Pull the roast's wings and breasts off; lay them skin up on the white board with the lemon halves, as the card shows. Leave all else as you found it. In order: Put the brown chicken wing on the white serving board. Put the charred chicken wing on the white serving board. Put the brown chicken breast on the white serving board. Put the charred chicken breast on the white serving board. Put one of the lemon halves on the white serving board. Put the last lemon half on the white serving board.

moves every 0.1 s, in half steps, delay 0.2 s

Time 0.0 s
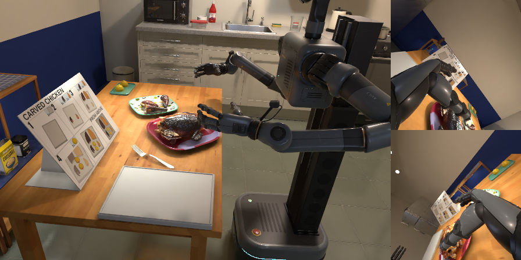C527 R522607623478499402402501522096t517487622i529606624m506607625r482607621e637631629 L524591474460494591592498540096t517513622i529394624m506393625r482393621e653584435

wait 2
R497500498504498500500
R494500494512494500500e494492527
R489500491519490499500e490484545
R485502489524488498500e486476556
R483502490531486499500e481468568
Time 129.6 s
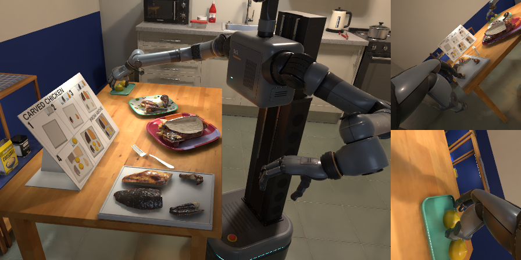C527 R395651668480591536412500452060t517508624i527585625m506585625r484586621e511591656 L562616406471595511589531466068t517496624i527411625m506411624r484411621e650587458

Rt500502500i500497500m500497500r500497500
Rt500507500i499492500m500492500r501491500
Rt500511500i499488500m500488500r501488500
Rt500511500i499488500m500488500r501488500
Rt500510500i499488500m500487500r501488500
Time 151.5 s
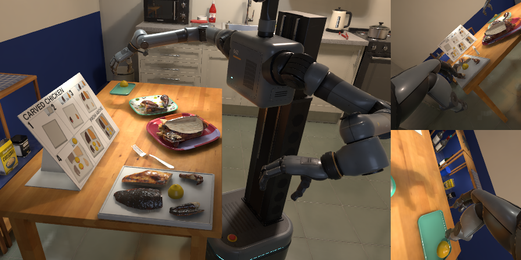C527 R402625662483594530413500451060t517508624i527585625m506585625r484585621e518568663 L562616406471595511589531466068t517496624i527411625m506411624r484411621e650587458

R485526586500512500500
R488522572500510500500
R490516550502508501500
R496510528
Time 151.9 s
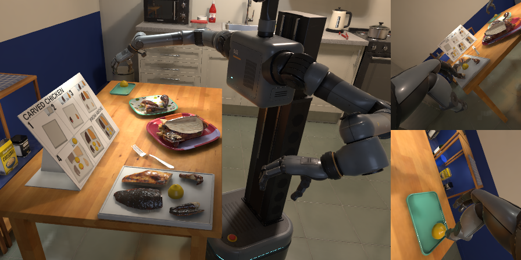C527 R398631681486594531409500459060t517508624i527585625m506585625r484585621e512575660 L562616406471595511589531466068t517496624i527411625m506411624r484411621e650587458

hold
hold
hold
hold
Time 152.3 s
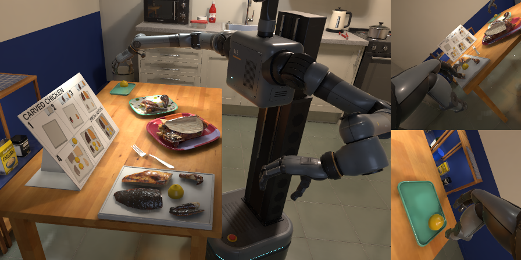C527 R397633686487594532408500461060t517508624i527585625m506585625r484585621e510576659 L562616406471595511589531466068t517496624i527411625m506411624r484411621e650587458

R499508502
R498518503
R500534504500498500500
R500546507500496500500
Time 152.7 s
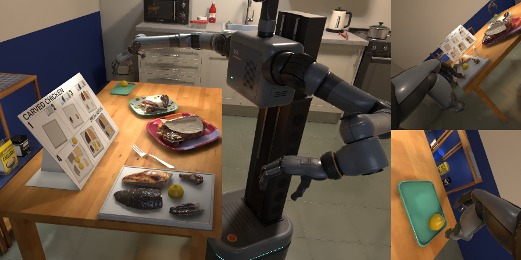C527 R397635686487594532408500462060t517508624i527585625m506585625r484585621e509577659 L562616406471595511589531466068t517496624i527411625m506411624r484411621e650587458

R500552507500496500500
R500546507500496500500
R500538504
R499530502
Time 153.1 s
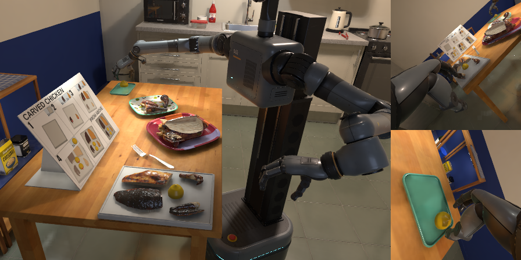C527 R397646688486594531409500459060t517508624i527585625m506585625r484585621e507583656 L562616406471595511589531466068t517496624i527411625m506411624r484411621e650587458

R500524500
R500520500
R501514503
R502510501
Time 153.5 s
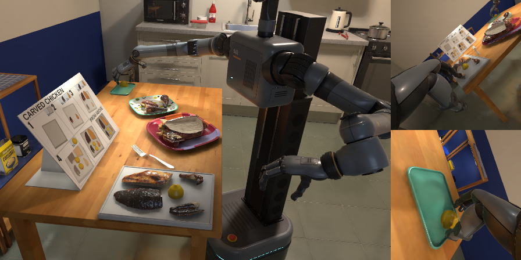C527 R397650688486594531409500459060t517508624i527585625m506585625r484585621e506587654 L562616406471595511589531466068t517496624i527411625m506411624r484411621e650587458

R500504500
hold
hold
hold
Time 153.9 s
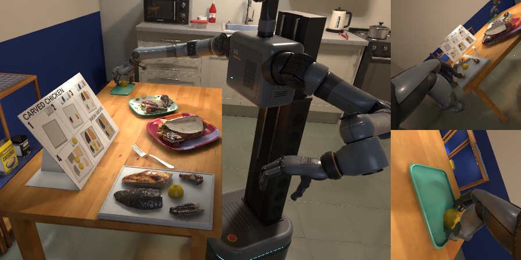C527 R397652688486594531409500459060t517508624i527585625m506585625r484585621e505587654 L562616406471595511589531466068t517496624i527411625m506411624r484411621e650587458

Rt500506500i500495500m500494500r501494500
Rt500512500i499490500m500489500r501489500
Rt500512500i499489500m500488500r501488500
Rt500511500i499488500m500488500r501488500
Rt500498500i500499500m500495500r500495500
Rt501500499i500498499m500500499r500496500
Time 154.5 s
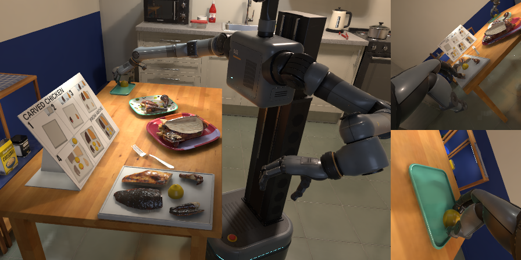C527 R397652688486594531409500459039t516518624i526575625m506573625r485572621e505587654 L562616406471595511589531466068t517496624i527411625m506411624r484411621e650587458

Rt501506499i500497499m500500499
Rt501508499i500496499
Rt500508499m500498499r500499500
Ri500495499r500498500
Rm500498500
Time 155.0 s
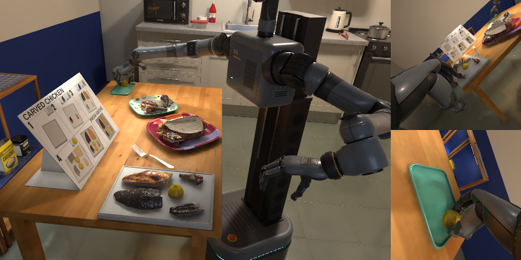C527 R397652688486594531409500459038t517518623i526574625m506572624r486568621e505587654 L562616406471595511589531466068t517496624i527411625m506411624r484411621e650587458

hold
hold
hold
hold
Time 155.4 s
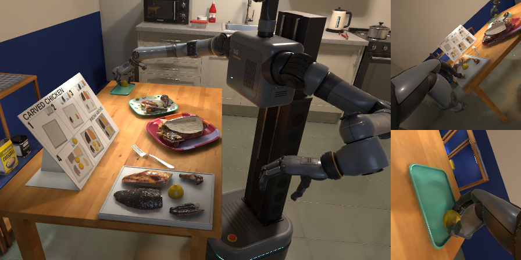C527 R397652688486594531409500459037t516518623i526574624m506572625r486566621e505587654 L562616406471595511589531466068t517496624i527411625m506411624r484411621e650587458

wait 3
R500494500
R500486500
R500474500t502507499m500497499
R501462498t501505500i500496500m500497500r500499500
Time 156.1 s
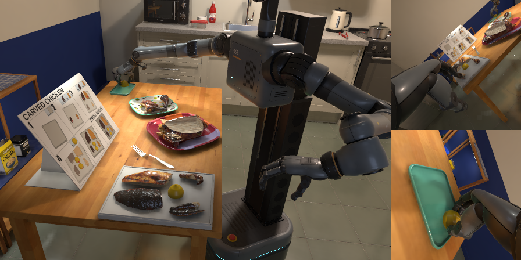C527 R397650688486594531409500459033t516521623i526571624m506571624r486566621e506586654 L562616406471595511589531466068t517496624i527411625m506411624r484411621e650587458

R500456500i500497500r500502500e509470512
R500460500t500504500i500496500m500497500
R500474500t499500501i500500501m500499500
Rt500502500i500500501m500499500
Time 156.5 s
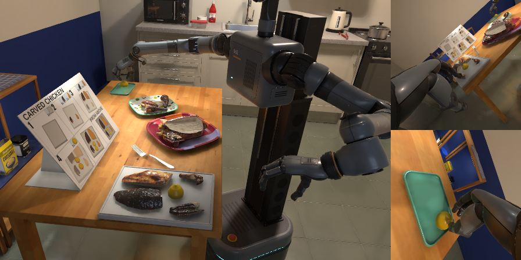C527 R397641688486594532409500459023t517527623i525566624m506567624r486568621e507581657 L562616406471595511589531466068t517496624i527411625m506411624r484411621e650587458

Rt500499500i500501500m500501500
R500500500t500498500i500501500m500502500r500501500
R500500500t500492500i501507500m500507500r499507500
R499502502t500487500i501512500m500512500r499512500
R499506502497498501500t500484500i501515500m500515500r499513500
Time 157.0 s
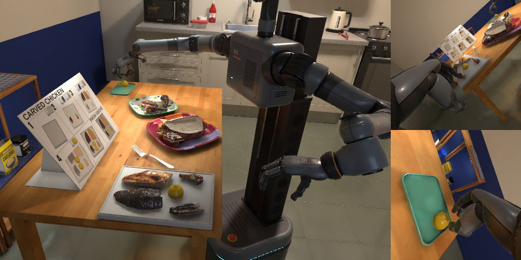C527 R397641688486594531409500459028t517524623i526569625m506570624r485570621e507581657 L562616406471595511589531466068t517496624i527411625m506411624r484411621e650587458

R496508502i501511500m500511500r499511500
R495508504497498501500
R495510504497498501500r500503500
R496510502497498501500
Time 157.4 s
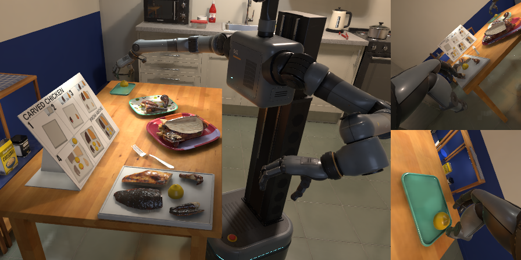C527 R396642689485594530409499458057t517510623i527584625m506584624r484584621e506582655 L562616406471595511589531466068t517496624i527411625m506411624r484411621e650587458

R496510502497498501500
R495510504497498501500
R496512502497498501500
R497516501497498501500
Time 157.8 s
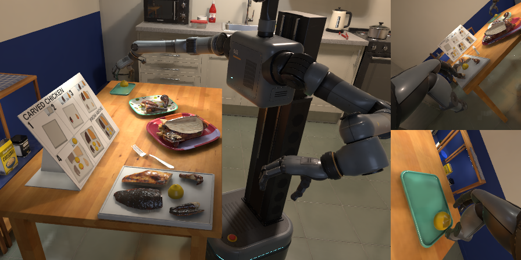C527 R395644689484595528410497456059t517508623i527585625m506585624r484585621e503584653 L562616406471595511589531466068t517496624i527411625m506411624r484411621e650587458

R500522500
R498524499
R500526500
R500520500
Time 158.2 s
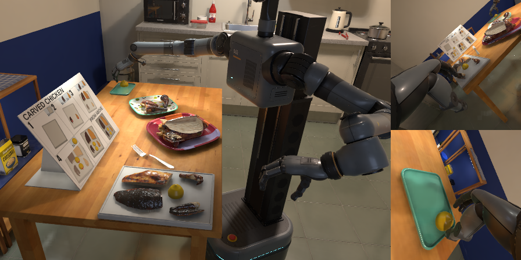C527 R395649690483595526411496455059t517508623i527585625m506585624r484585621e500586650 L562616406471595511589531466068t517496624i527411625m506411624r484411621e650587458

R502516501
hold
R500502500
hold
